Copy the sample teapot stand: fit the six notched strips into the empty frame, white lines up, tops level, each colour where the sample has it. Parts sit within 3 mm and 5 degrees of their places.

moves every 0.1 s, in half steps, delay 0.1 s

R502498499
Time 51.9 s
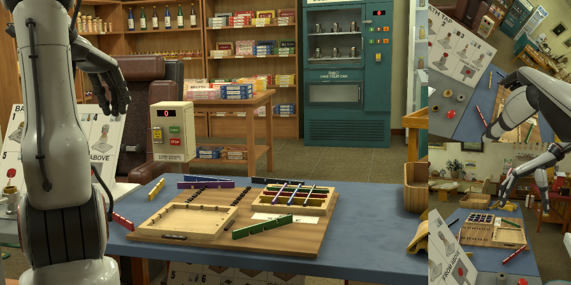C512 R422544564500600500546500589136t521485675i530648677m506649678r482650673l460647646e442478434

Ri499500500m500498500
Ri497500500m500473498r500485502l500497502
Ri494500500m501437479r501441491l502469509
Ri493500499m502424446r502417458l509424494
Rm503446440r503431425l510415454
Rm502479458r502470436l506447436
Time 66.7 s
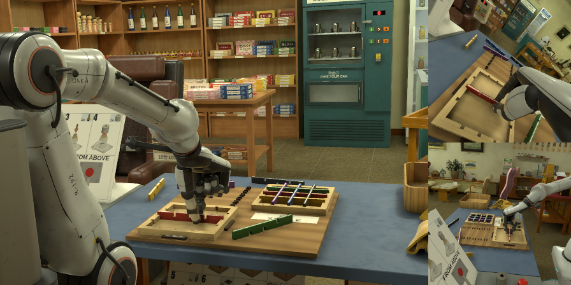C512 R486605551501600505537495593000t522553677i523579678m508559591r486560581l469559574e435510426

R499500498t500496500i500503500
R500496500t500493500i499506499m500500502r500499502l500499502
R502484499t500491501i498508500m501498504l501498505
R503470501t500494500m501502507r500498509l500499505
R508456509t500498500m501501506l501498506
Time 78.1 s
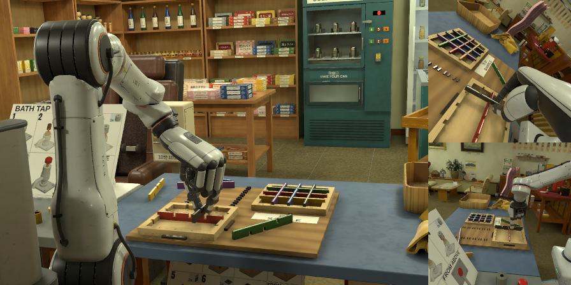C512 R489599545496600501592504462000t522552676i523576678m507560590r486560582l469558574e446506453

R498512497502500499500
R500506500498500497500
R503502498
R505502497499500498500
R503502498498500497500
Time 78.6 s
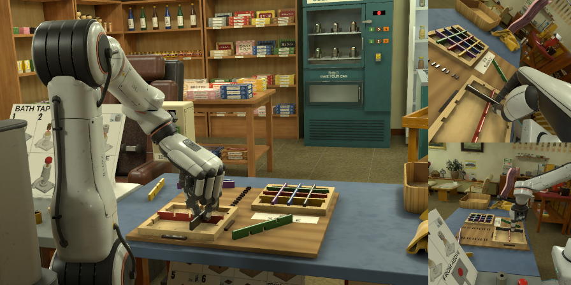C512 R488602544496600503592505462000t522552676i523576678m507560590r486560582l469558574e446506452

R497504502497500492500
R492506503498500489500
R494506499497500492500
R501508497
R501510497
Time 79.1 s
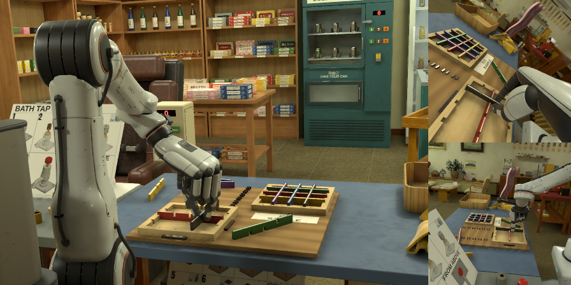C512 R488602544503600501592498462000t522553676i523576678m507560590r486560582l469558574e446506453

R499512498
R500510500
R500508500
hold
hold
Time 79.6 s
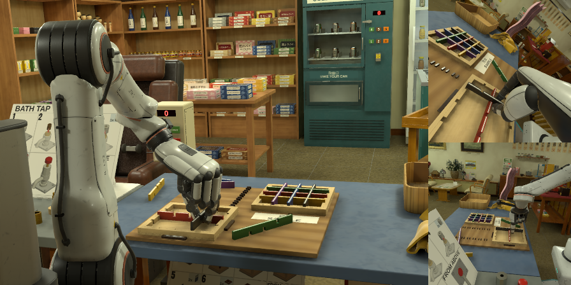C512 R488604544503600501592498462000t522553676i523576678m507560590r486560582l469558574e447506454

hold
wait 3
Rt500503499i500497499
Rt500499500i500501500
hold
Rt500498500i500503500
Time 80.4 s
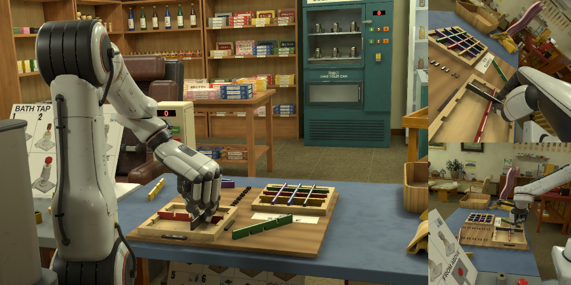C512 R488605544503600501592498462000t522552676i523576678m507560590r486560582l469558574e447506454

Rt500498500
Rt500497500i499504500
Rt500493500i498510500m501500503r500499503l500498503
Rt499494500m501502507l500498505
Rt499498500i499506500m501501508r500498508l500499504
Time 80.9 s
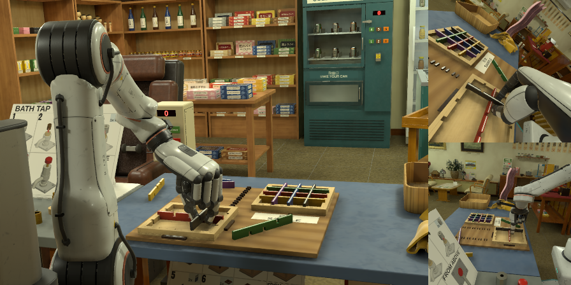C512 R488605544503600501592498462003t522546676i522583678m508560592r486559584l469557576e447506454

Rt500502500
Rt500502500i500499500m500502506r500499506l501500502
Rm500502505l501500502
Rm500502505r500500503l501500502
Rm500500503l500500502
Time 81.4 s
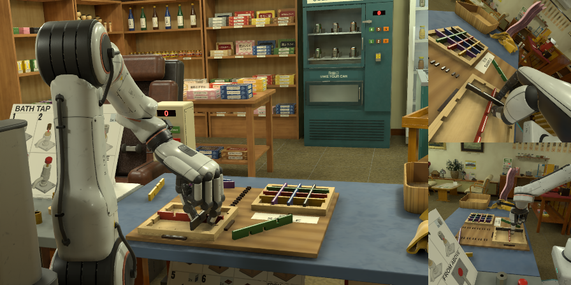C512 R488605544503600501592498462006t522547676i522587678m509562602r486557592l469556581e447506454

Rm500500502l500500502
Rm500500502l500500502
Rm500500501l501500502
hold
Rl501499501
R501496497500498500500
R500490500498496501500
R500486500498496501500
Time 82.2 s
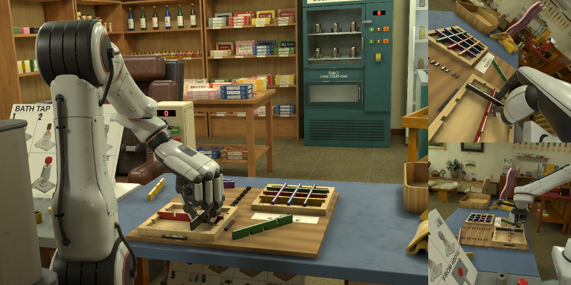C512 R488605544503600501592498462006t522546676i522586678m509562605r486557594l470556584e446506454

R500486500498496501500
R500488500498496501500
R500494500
hold
hold
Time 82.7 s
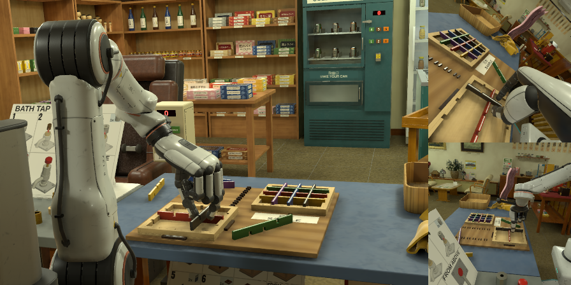C512 R488602544502600499594498465006t522546676i522586678m509562605r486557594l470555584e446506453

Rt499504500i500495500
hold
Rt500503500i501495500
Rt500503500i500495500
Rt500503500i500495500
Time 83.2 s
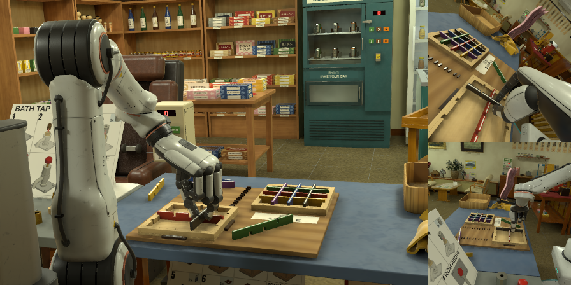C512 R488602544502600499594498465000t521550676i523581678m509562605r486557594l470555584e446506453

Rt500503500i500495500
Rt500504500
Rt501502499i501496498m500500499
Rt501505498i501493497m500500495r500500496l501501497
Rl501501496
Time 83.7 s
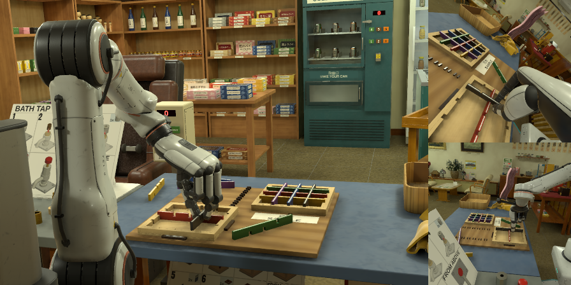C512 R488602544502600499594498465000t521552676i523577678m509562605r486557594l470555584e446506453

Rt500506498m500500495r500500496
Rt500506499m500500496r500500496l501501497
Rm500500496r500500496l500501497
Rm500500496r500501496l500501497
Rm500500496r500501496l500501497
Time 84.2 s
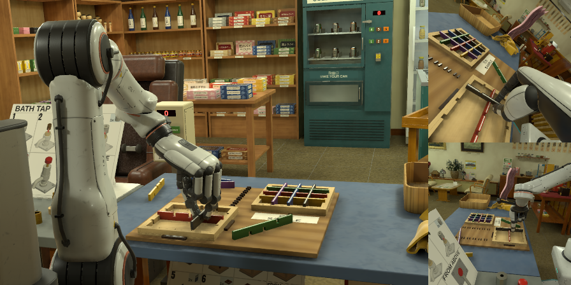C512 R488602544502600499594498465000t521553676i523577678m509562597r486557587l470557578e446506453

R502496499m500500496l500501497
R502490499m500501497r500501497
R499482498
R499476498r499502498l500500499
R502478499
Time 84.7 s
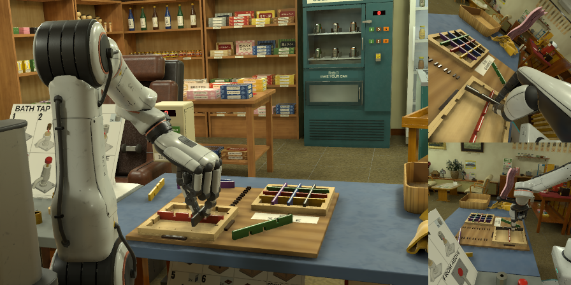C512 R488600544502600499594498465000t521553676i523577678m509563592r486558582l469558575e446506452

R503486498500504504500
R503496498501506506500
R503508498501504506500
R503510498500504504500
hold
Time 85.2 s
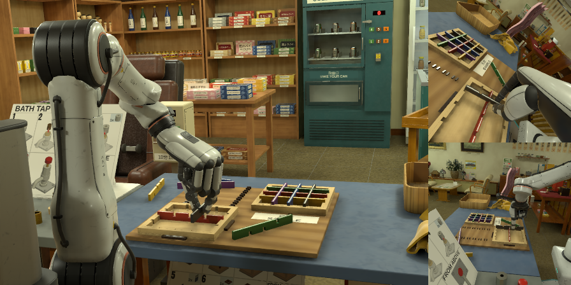C512 R488598544498600500593502462000t521553676i523577678m509564592r485559581l469558574e446506452

R499500498
R499500498
hold
hold
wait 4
R502508496506500510500
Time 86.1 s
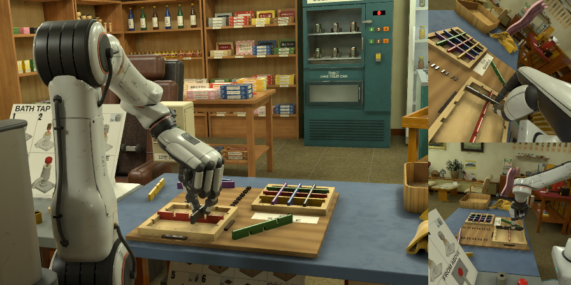C512 R488599544497600500592502461000t521553676i523577678m509563592r485559581l469558574e446506453

R504516495511500517500
R502514496
R501510497
R502506499499500498500
R504504500
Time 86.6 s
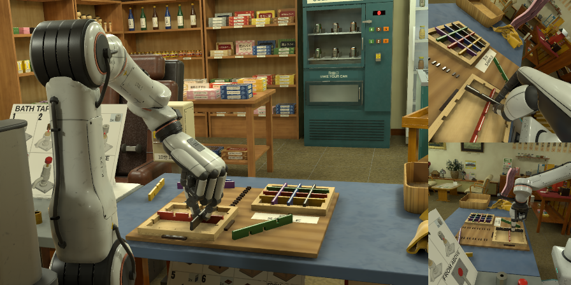C512 R488602543490599504592511462000t521553676i523577678m509564592r485559581l469558574e446506450

R504502500501500497500
R503502498500500496500
R497502499497500492500t502506498i501494499m500500499r500501500
R491502501495500489500
R493504500497500492500
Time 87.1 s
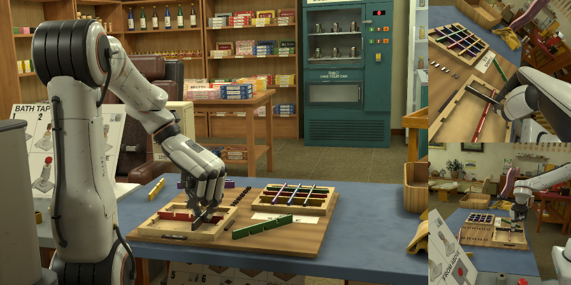C512 R488603543495600503592506462000t521553676i523577679m509564592r486560581l469558574e446506451

R501504497
R503506498500500500500
R502508499
R500510500
R500510500
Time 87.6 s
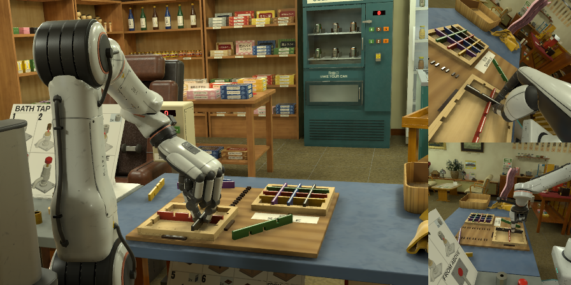C512 R488604544498600502592503462000t521553676i523576679m509563591r486560582l469558574e446506453

hold
R501504497
hold
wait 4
R502498499
R502492499
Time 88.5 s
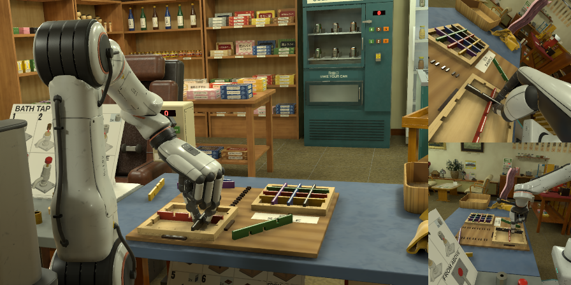C512 R488604544498600502592503462000t522553676i523576679m509563591r486560582l469558574e446506453

R502482499
R500474500
R500474500497500502500
R501482502493502504500
R503492501492502505500
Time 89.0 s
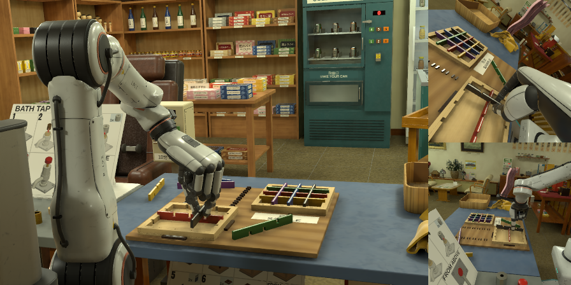C512 R488599544496600500592504461000t522553676i523577679m509563591r486560582l469558574e446506452

R503500501492502505500
R503502501
R502502499498500501500
hold
hold
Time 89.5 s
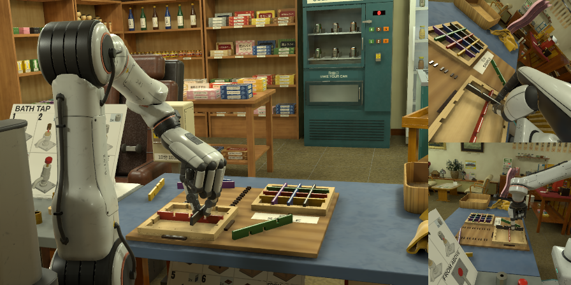C512 R488599544493600496592504460000t522553676i523577679m509563591r486560582l469558574e447506456

R500498500
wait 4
R498506501497498499500
R497514502495496496500
R497516502495498496500
R500512500498500497500
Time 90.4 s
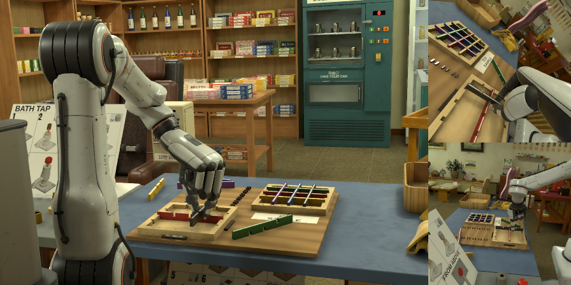C512 R488601544495600494592502462000t522553676i523577679m509563591r486560582l469558574e447506458

R502506499
R503502498
R505502497499500498500
R503502498500500496500
R496502500497500492500
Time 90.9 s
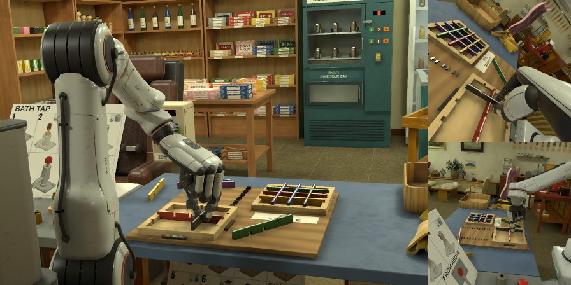C512 R488603544497600492592500462000t522553676i523577679m509563591r486560582l469558574e447506459

R492502503497500488500
R496504500
R501504497
R502504496
R501506497
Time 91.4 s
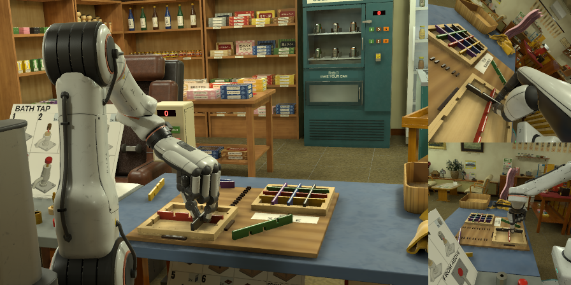C512 R488604544503600491592493462000t522553676i523577679m509563591r486560582l469558574e447506461

R500508500
R500508500
hold
hold
Rt500502500i500497499
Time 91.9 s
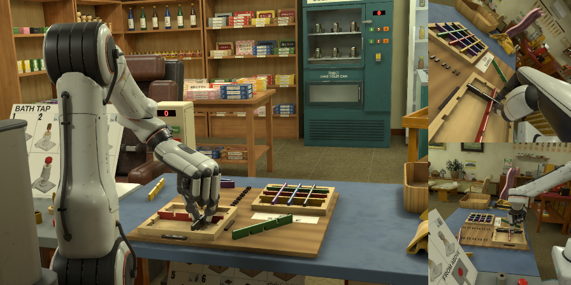C512 R488605544503600491592493462000t522553676i523577679m509563591r486560582l469558574e447506462

R501504497t499500500i500499500
R501502497t500499500i500501500
Rt500498500i500501500
R501500497t500497500i500502499
R499496498t500496500i500503499
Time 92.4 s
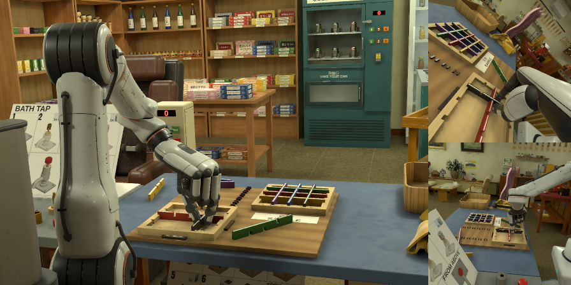C512 R488605544503600491592494462000t521553676i523579679m509563591r486560582l469558574e447506461

R500484500t500489500i499511499m500500503r500498504l501498503
R501470502i499509500r500497505l501497504
R497456507t500496501i499506500m500497507r500496506l501497505
R489452521502498499500t500502501i499501500m500499505r500497505l501498504
R473460550508494497500r500500503l501500502
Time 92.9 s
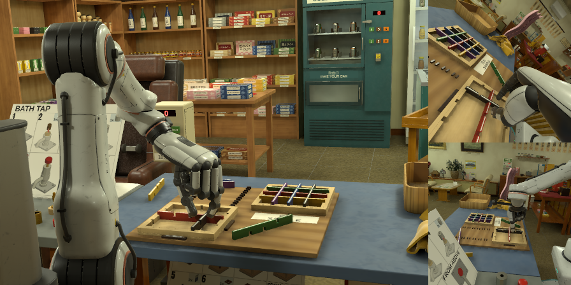C512 R487600545503600491592494462011t521543676i522588678m509563595r486557587l469555578e447506460

R456476577512490497500i500499500m500500503r500500503l501500503
R447490592515490498500m500500503
R445496596518490498500m499500503r500500503l500500502
R446498595518490498500m499500503r500501502l500501502
R446498598518488498500m500500503r500501502
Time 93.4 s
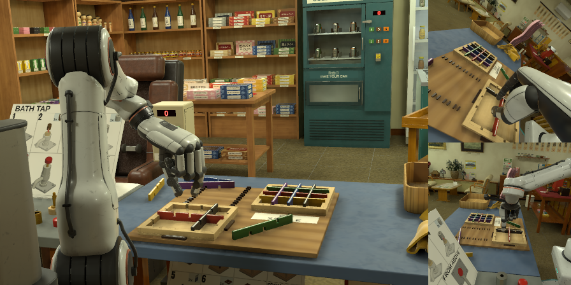C512 R476593566506600501595494468008t521546677i522588678m509562601r486556592l470555583e445508470

R447500597519488500500m500500503
R446500595519488500500l500500501
R446500595519488500500
R446502595520488502500m500500501
R447508597520488502500
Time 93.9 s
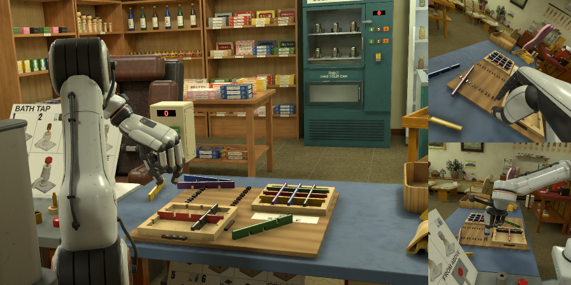C512 R462593593508598516597496477008t521546677i522588678m509561605r486557594l469555585e440513485

R450514590520488502500
R463524568515492502500
R474530542511494503500
R488528519
R496522505
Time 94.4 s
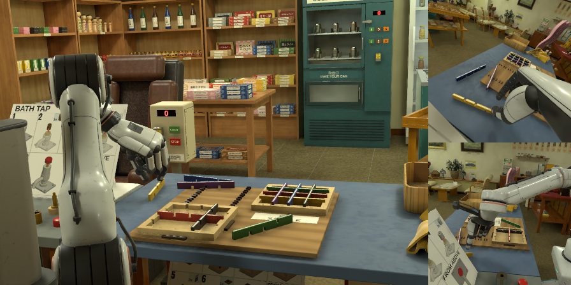C512 R450599614506596529599499484008t521546677i522588678m509561605r486557594l469555585e436520497

hold
hold
hold
hold
hold
hold
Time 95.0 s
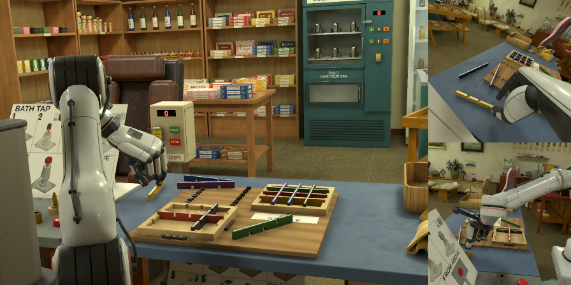C512 R450602615505595530599500485008t521546677i522588678m509561605r486557594l469555585e435520497

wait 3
R500508493500498500500
R499520491
R499528494
R500528496
R501522497
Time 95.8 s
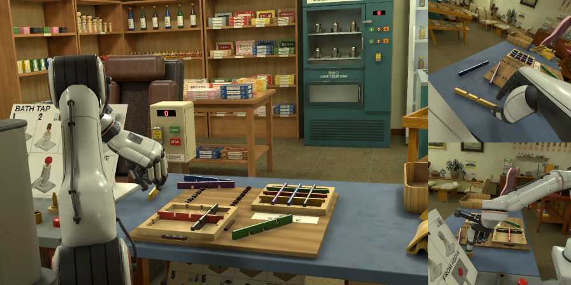C512 R450606614505595530599500485008t521546677i522588678m509561605r486557594l469555585e435520497

R501512497
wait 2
R501498497
hold
Rt500504500i500497500
Rt500506500i500495500
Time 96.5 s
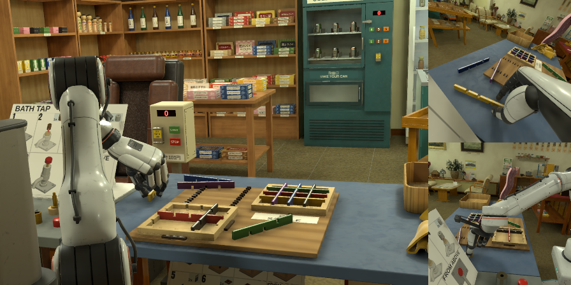C512 R449609614505595530599500485008t521546677i522588678m509561605r486557594l469555585e435521498

Rt500506500i500495500
Rt500505500i501495500
Rt500505500i501495500
Rt500505500i501495500
Rt500505500i500495500
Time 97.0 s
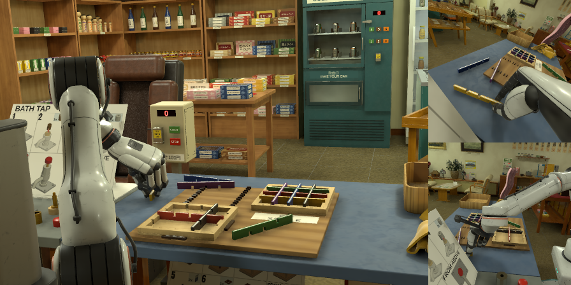C512 R449609614505595530599500485000t522554677i523580679m509561605r486557594l469555585e435521498

Rt500504498i500496498
Rt501509496i501491496m500500496r500501497l501501497
Rt501514495i502487495m500499495r500500496l501501496
Rr500500496
Rm500500495r500500496l501501496
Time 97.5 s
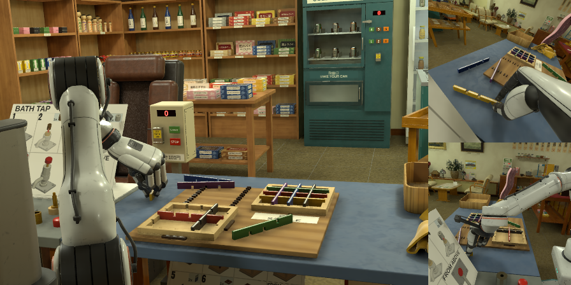C512 R449609614505595530599500485000t521556676i523579678m509561601r486557590l470556581e435521498

Ri502487495m500500495r500500496
Rr500501496l501501497
Rm500500496r500501496l500501497
R501496497m500500496r500501496l500501497
R501484497
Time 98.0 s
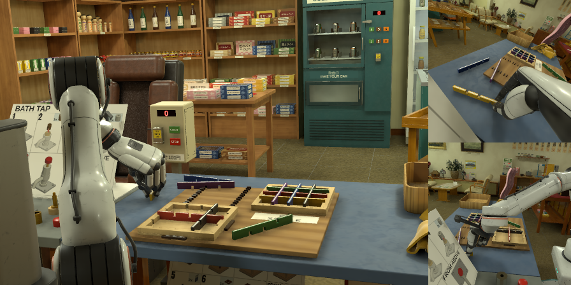C512 R449609614505595530599500485000t521556677i523578678m509561595r486558584l470558576e435521498

R501468497m500501496r499501497l500501497
R502450499
R506438499500496500500
R529432501500482500500m500502498r500502498l500500499
R554436499498468501500
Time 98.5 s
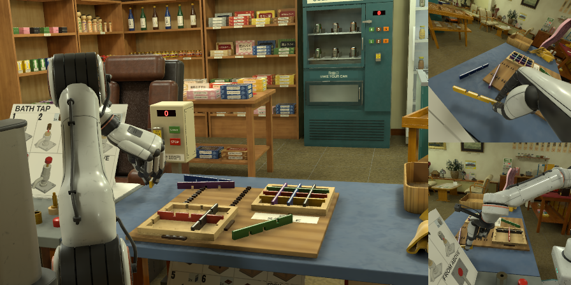C512 R450598614504595530599500488000t521556677i523578678m509563591r486559581l469559573e436519495

R577456492499454503500
R590478481499444503500
R591492457502440503500
R582496435502440503500
R567496415501448502500
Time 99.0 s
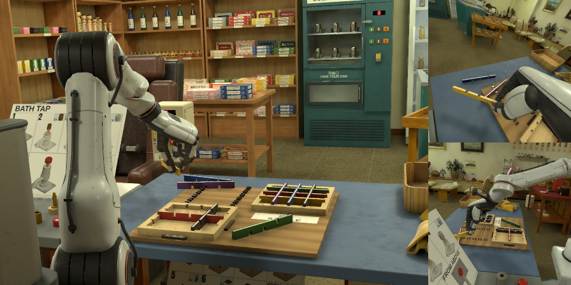C512 R471591609488596527593502536000t521556677i523578678m509564589r486560579l469559572e446510477

R552498410503458501500
R541498408503464501500
R534498408500468500500
R529498411498472501500
R525500409498474501500
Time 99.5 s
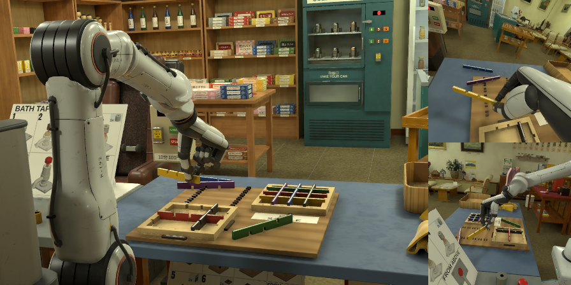C512 R483590585478595522573501568000t521556677i523578678m509564589r486560579l469559572e446506451

R522500408498476501500
R522502403497474502500
R520504400497474502500
R518506394497474502500
R518510390497472502500
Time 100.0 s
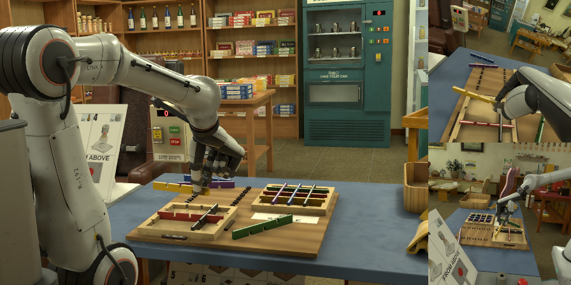C512 R488591562474595517557501582000t521556677i523578678m509564589r486560579l469559572e437507435

R515518396497474502500
R512526414495478503500
R506528442495484503500
R502526470
R501520490
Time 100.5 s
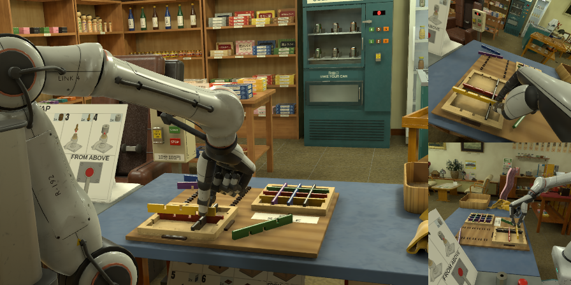C512 R491596537471595511539501592000t521556677i523578678m509564589r486560579l469559572e426510432

R502512499
hold
R500500500497500499500
hold
hold
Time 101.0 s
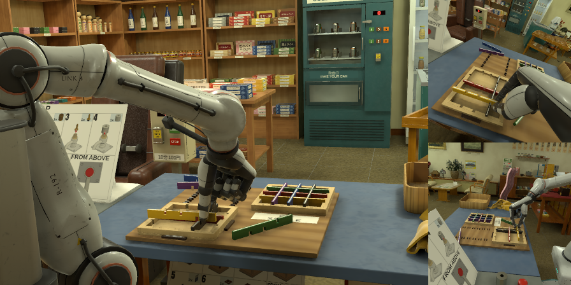C512 R491598536471595509538503592000t521556677i523578678m509564589r486560579l469559572e427509433

Rm499497499r499501500
hold
Rm499497499
Rm499498500
Rm499498500
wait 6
R500500500
hold
hold
R504506507498500504500
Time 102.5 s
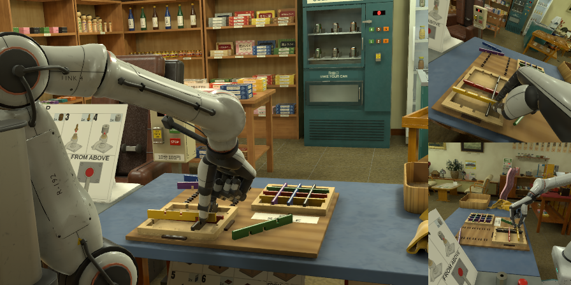C512 R491598536471595509538503592000t521556677i523578678m508560589r485561580l469559572e427509433

R507512512497502507500
R505514508
R501512502503500501500
R500508500
R501502502
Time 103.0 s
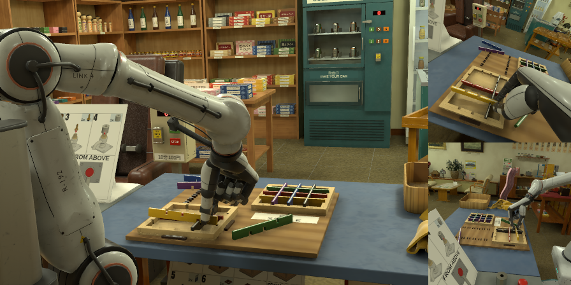C512 R492601538468594508538505592000t521556677i523578678m508560589r485561580l469559572e430508436

R502502503502500499500
R499502503503500498500
R498502497508500497500
R497504492512500497500
hold
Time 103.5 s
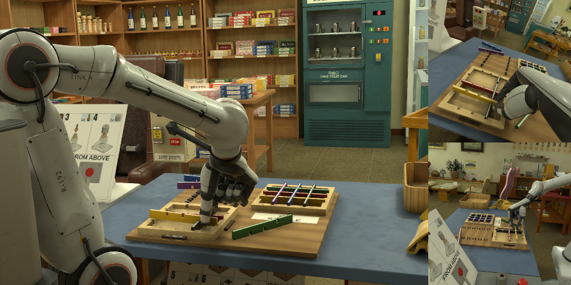C512 R492602538469594511538501592000t521555677i523578678m508560589r485561580l469559572e429508436

R502506499
R501508502500500500500
R499508498
R499510498
R498512501
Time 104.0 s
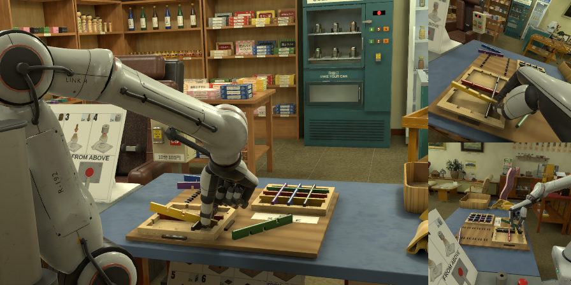C512 R493603538470594515539497592000t521555677i523578678m508560589r485561580l469559572e428509435

hold
hold
hold
hold
R499502498
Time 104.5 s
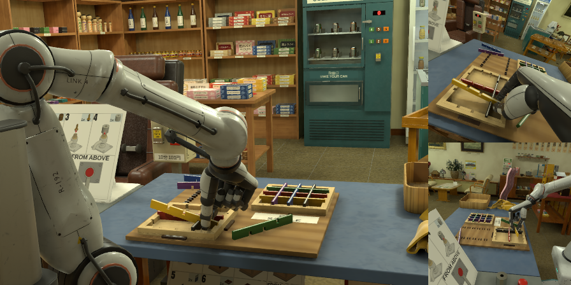C512 R492604538470594515539497592000t521556677i523578677m508560589r485561580l469559572e428509436

hold
hold
hold
hold
hold
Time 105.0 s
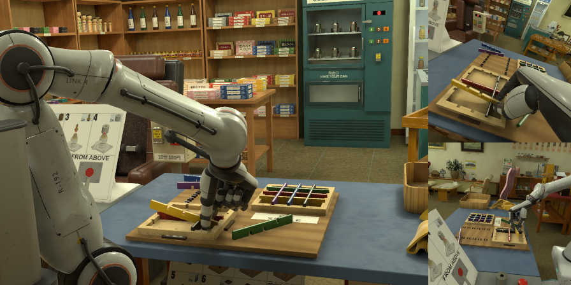C512 R492604538470594515539497592000t521556676i523577677m508560589r485561580l469559572e428509436

R500502500
hold
hold
hold
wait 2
Rt501507498i501494498m500499501
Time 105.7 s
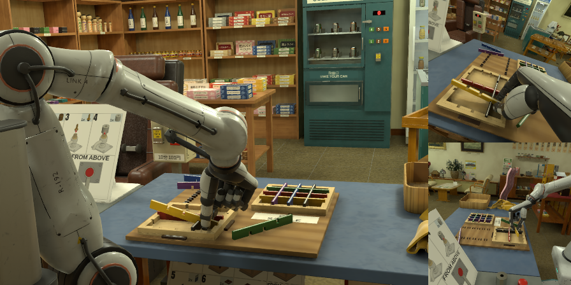C512 R492604538470594515539497592000t521555677i523578678m508559589r485561580l469559572e428509436

Rt500501500i500499500m500500501
Rt500499500i500501500m500501500
Rt500499500i500501500m500501499
Rt500498499i500502499m500500499
Rt500498500i499502500
Rt501492500i499507500m500498504r500499502l501498504
Rm501500510r500497509l500498504
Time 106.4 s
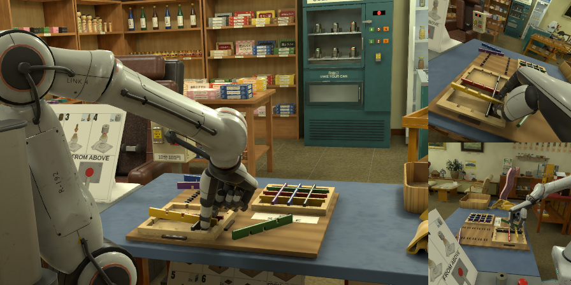C512 R492604538470594515538498592000t520553676i523581677m508560589r485561580l469559572e428509436

Rt501493500i499504501m501501508r500499507l501498508
Rm500504509r500499504l501499506
Ri500499500m500502506r500500503l501500504
Rt500501500m500502505r500500503l500500502
Rt500502500m500500503r500500503l500500502
